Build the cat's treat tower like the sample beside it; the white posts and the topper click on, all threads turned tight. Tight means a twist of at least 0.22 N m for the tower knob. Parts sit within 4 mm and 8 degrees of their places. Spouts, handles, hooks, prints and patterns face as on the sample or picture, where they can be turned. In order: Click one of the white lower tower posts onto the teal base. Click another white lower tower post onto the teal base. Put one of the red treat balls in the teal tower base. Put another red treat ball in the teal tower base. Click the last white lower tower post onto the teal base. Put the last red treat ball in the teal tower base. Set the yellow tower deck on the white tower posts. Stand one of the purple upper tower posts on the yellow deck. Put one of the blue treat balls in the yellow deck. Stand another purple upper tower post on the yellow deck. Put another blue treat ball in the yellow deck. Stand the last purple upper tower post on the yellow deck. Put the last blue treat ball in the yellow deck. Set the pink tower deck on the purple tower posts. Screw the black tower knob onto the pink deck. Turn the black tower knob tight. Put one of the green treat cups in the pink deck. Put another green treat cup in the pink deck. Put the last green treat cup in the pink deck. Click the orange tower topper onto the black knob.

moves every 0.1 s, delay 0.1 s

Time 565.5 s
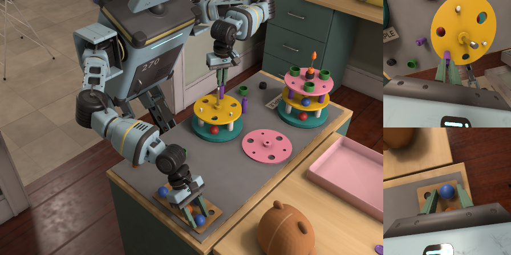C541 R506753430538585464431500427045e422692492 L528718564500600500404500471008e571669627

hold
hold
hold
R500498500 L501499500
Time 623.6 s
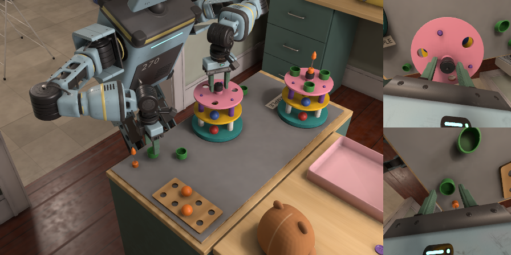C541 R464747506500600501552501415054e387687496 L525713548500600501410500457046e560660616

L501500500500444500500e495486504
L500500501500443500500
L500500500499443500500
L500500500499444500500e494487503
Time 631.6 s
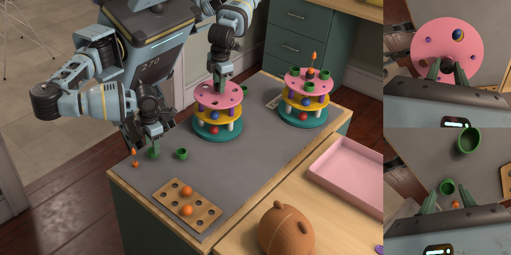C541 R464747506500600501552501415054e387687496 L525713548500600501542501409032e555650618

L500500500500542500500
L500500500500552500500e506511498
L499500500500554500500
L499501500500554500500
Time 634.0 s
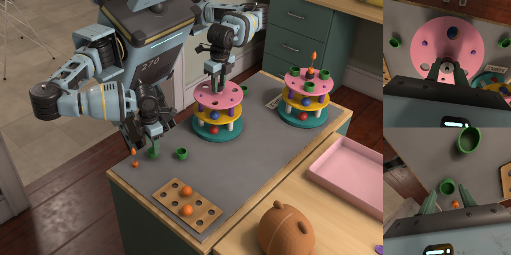C541 R463747506500600501552501415054e387687496 L525714548499600500574500568030e563673613

hold
L501504500500520500500
L501504500500540500500
L501504500500548500500e500505498
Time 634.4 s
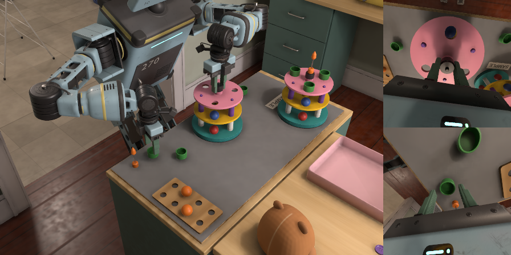C541 R463747506500600501552501415054e387687496 L525714548499600500581500558030e563674613

L501503500500546500500e500502499
L500503500500530500500
hold
hold
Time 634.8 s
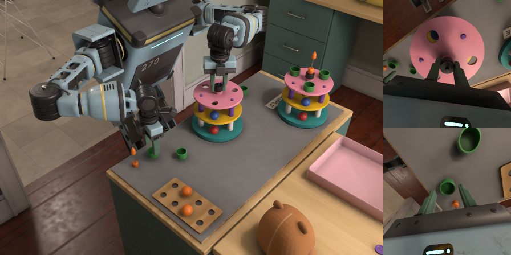C541 R463747506500600501552501415054e387687496 L525714548500600500600500505030e563675613

hold
L501502500
L501500500500503500515
hold
hold
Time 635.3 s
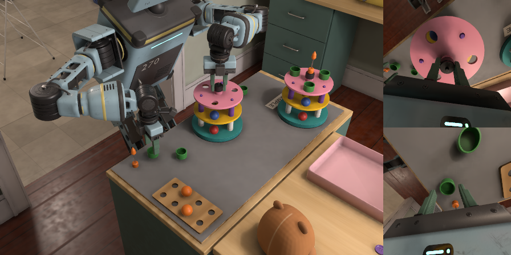C541 R463747506500600501552501415054e387687496 L525714548500600501600500502039e563675613

hold
L499498500500500500500
L500486500500498500500
L502474503500496500508e497482503
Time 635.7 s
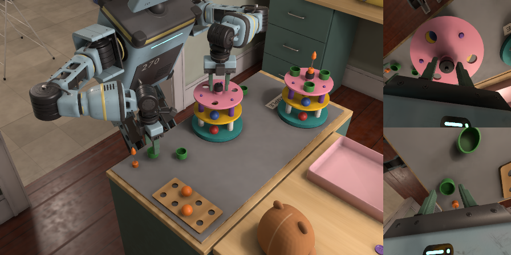C541 R464747506500600501552501415054e387687496 L525713548500600501600500502045e563675613

L509472514500491500500e505476515
R500500500 L516479527500486500500e513474528
L522493537500483500500e521484538
L525505543500482500500e526497544
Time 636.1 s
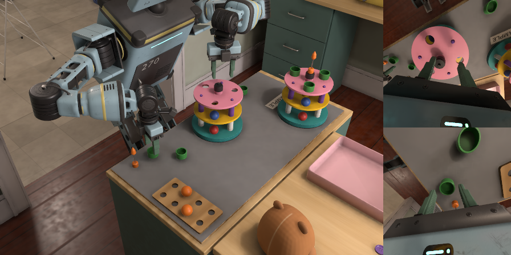C541 R464747506500600501552501415054e387687496 L531703558500600500598500521053e567665624

L526513544500482500500
L525519543501482500500
L524525541501481500500
L523527539501481500500e517515544
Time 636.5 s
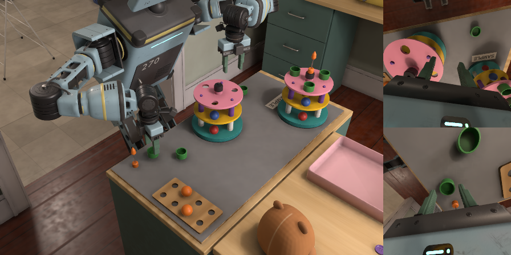C541 R464747506500600501552501415054e387687496 L540709575500600500590500543053e576668638

L522530537500482500500e513513544
L520533536500482500500
L519536533501482500500
L518539530501482500500
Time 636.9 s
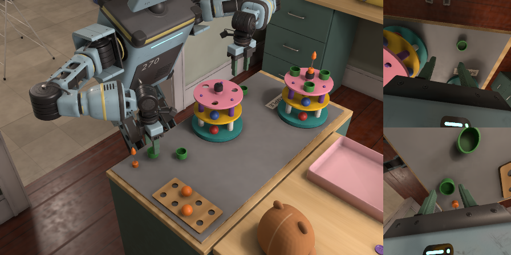C541 R464747506500600501552500415054e387687496 L549723591500600500575500567053e582674657

L515543525500482500500
L511544520500482500500
L506538512500485500500
L503529505500490500500
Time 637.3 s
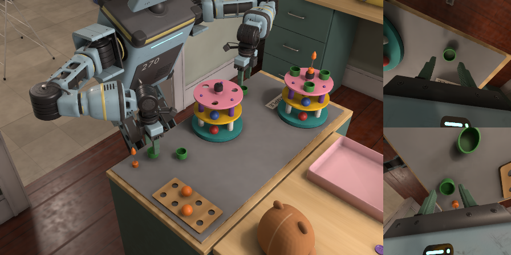C541 R464747506500600501552501415054e387687496 L555741601500600501554500584053e583685671

L501515502500495500500
L500505501
L500500500
hold
R500501500
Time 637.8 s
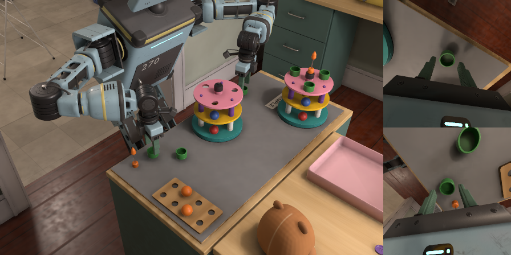C541 R464747506500600501552501415054e387687496 L556747602500600501548500588053e584688673

R500506500
R500511500
R500513500
R500513500
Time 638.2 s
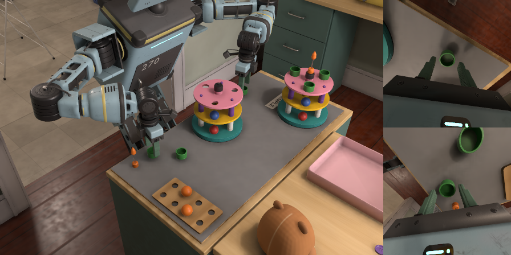C541 R464750506500600501552501415054e387688496 L556747602500600501548500588053e584688673

R500510500
R500507500
hold
R500501500
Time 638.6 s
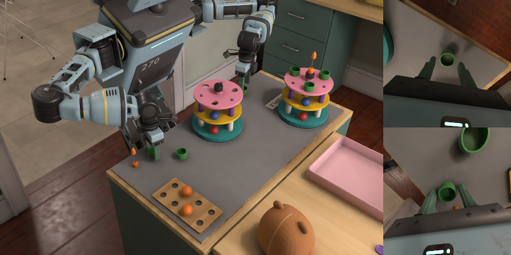C541 R464754506500600501552501415054e388689496 L556747602500600501548500588053e584688673

R500500500500500500483
hold
hold
hold
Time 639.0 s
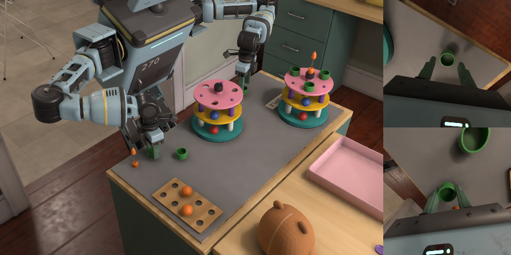C541 R464754506500600501552501415039e388689496 L556747602500600501548500588053e584688673

R500498500
R502487501
R506474503
R514464506
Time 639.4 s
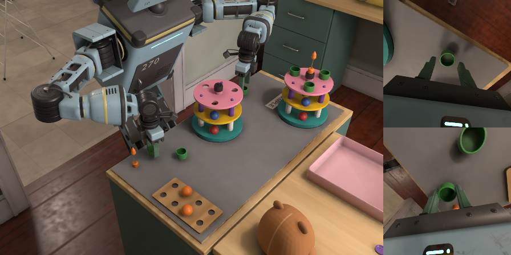C541 R464750506500600501552501415039e388689496 L556747602500600501548500588053e584688673

R521460510e524481495
R527460513
R530463515
R532466516
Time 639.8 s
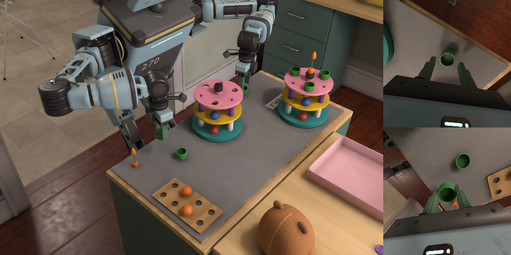C541 R474734511500600500552500415039e397682494 L556747602500600501548500588053e583688673

R534467516
R536469517
R536471518e541479505
R537473518500501500500
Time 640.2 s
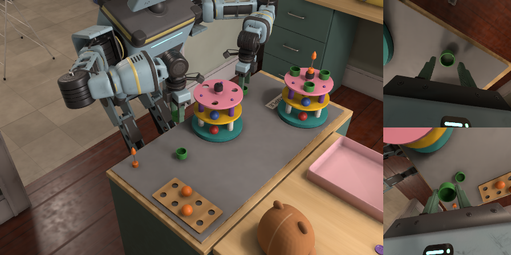C541 R489720518499600500552501415039e414674493 L556747602500600501548500588053e584688673

R538475519
R540477520
R541481520
R541489519
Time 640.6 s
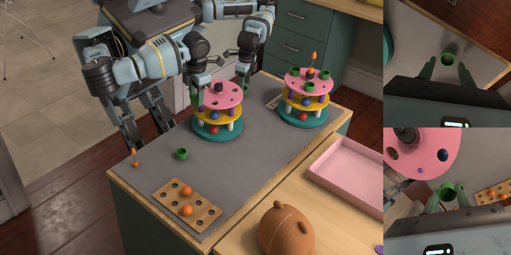C541 R505709526499600500552501414039e432666497 L556747602500600501548500588053e584689673

R538498518e538493517
R527509513
R514515507
R505512502
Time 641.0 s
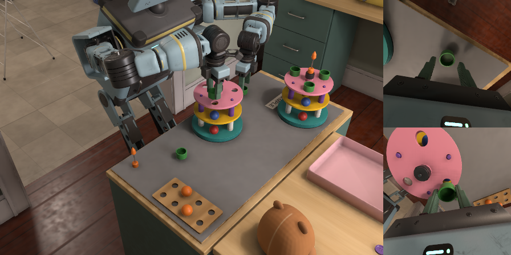C541 R519710533499600500552501414039e448664504 L556747602500600501548500588053e584689673

R501505500
hold
hold
R500503500500500499500
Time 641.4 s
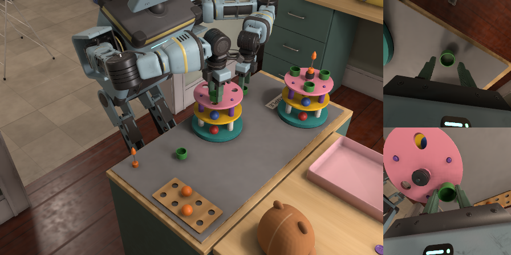C541 R520712533499600500552500414039e449665504 L556747602500600501548500588053e584689673

R499506500
R499507500499500499500
R500507500
R500507500500500500500
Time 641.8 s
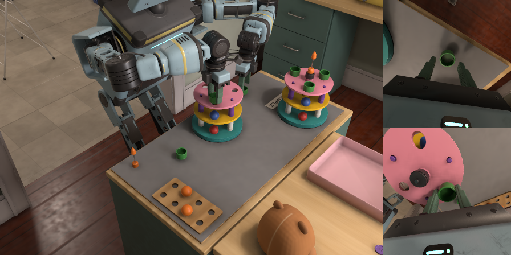C541 R520714533501600499552499414039e448666503 L556747602500600501548500588053e584689673

R500506500
R500504500
hold
R500500500500500500497
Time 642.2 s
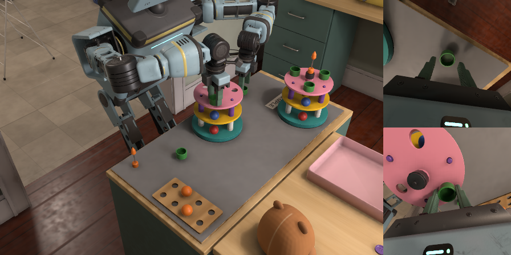C541 R520716533501600500552499414039e449667503 L556747602500600501548500588053e584689673

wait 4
R500500500500500500515
hold
hold
hold
R500494500
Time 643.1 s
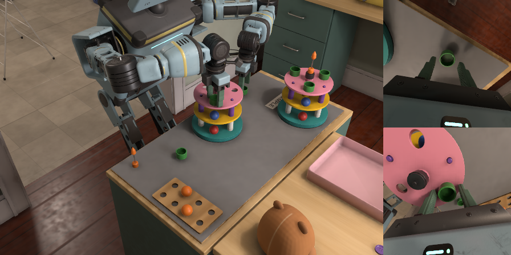C541 R520716533501600500552499414054e449667503 L556747602500600501548500588053e584689673

R499483500
R494478495
R485482486
R476493476
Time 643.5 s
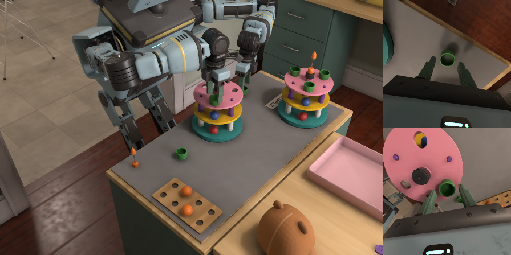C541 R519711532501600500552499414054e447665503 L556747602500600501548500588053e584689673

R470506471
R469516470e463510485
R470522470
R472527472500500501500
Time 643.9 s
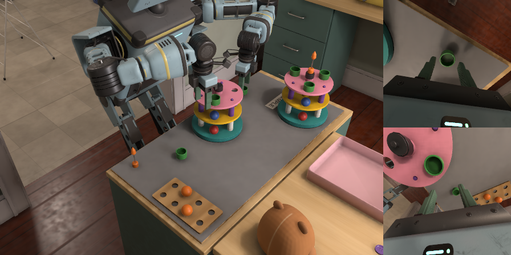C541 R507712521501600500552499414054e434667498 L556747602500600501548500588053e584688673

R474532475
R477534477
R480537480
R483540484500499501500
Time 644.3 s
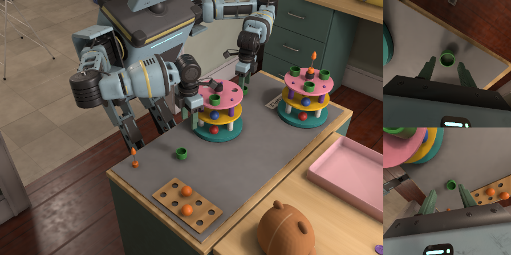C541 R496725510500600500552500414054e421675493 L556747602500600501548500588053e584688673

R487542487e485517497
R492538492e490514498
R495530496e496511499
R498519499
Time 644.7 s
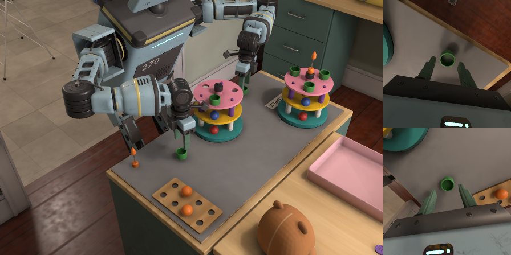C541 R490742504499600500552501415054e414683492 L556747602500600501548500588053e584689673

R500509499
hold
hold
hold
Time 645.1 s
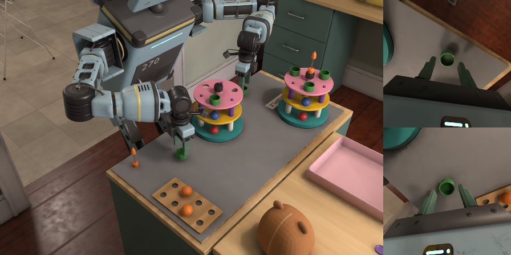C541 R490747504499600500552501415054e414685492 L556747602500600501548500588053e584688673

R500505500
R500511500
R500514501
R500513501
R500510500
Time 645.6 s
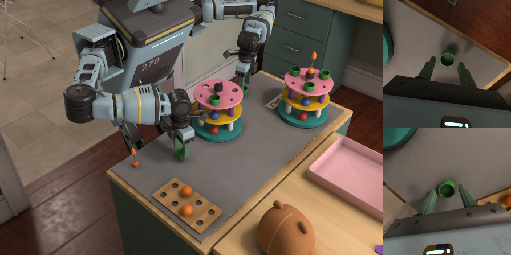C541 R490751504499600500552501415054e414687492 L556747602500600501548500588053e584688673

R500506500
R500503500
hold
hold
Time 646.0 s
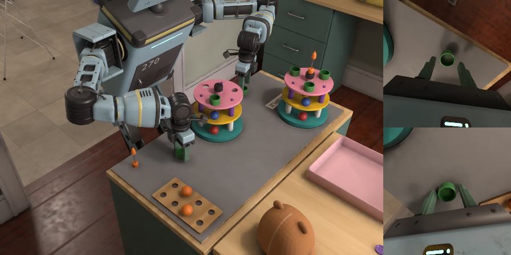C541 R490754504499600500552501415054e414688492 L556747602500600501548500588053e584688673

R500500500500500500483
hold
hold
hold
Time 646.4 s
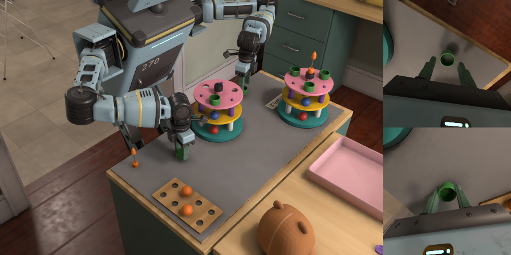C541 R490754504499600500552501415038e414688492 L556747602500600501548500588053e584688673

R500498500
R500486502500497500500
R499471505500494500500
R498460512500491500500
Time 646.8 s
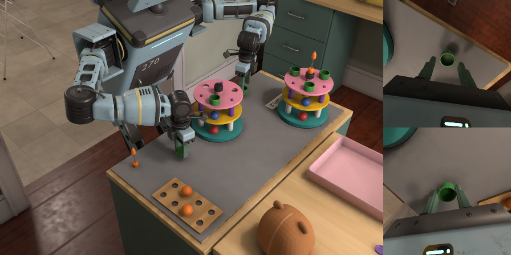C541 R490750505499600500555501416038e414687492 L556747602500600501548500588053e584688673

R497456520500488500500e500479502
R498457526500487500500e502478502
R499460532500487500500e507481503
R500463536500487501500e511482503
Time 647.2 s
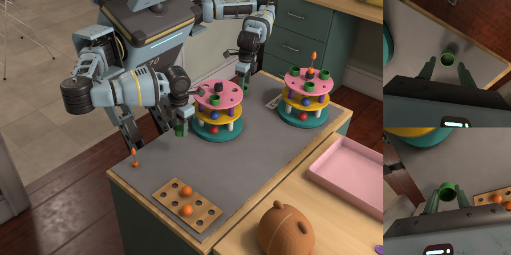C541 R489732514500600500568500427038e414679492 L556747602500600501548500588053e584688673

R503464538500487500500e516478505
R506468540501487500500
R510470541501487501500
R515473541500487501500
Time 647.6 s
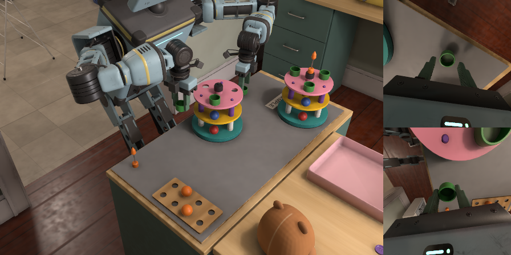C541 R490717530500600500581500442038e421671494 L556747602500600501548500588053e584688673

R520476541500487500500
R525480540501488500500
R530485538501488500500e542485519
R534494535500487500500
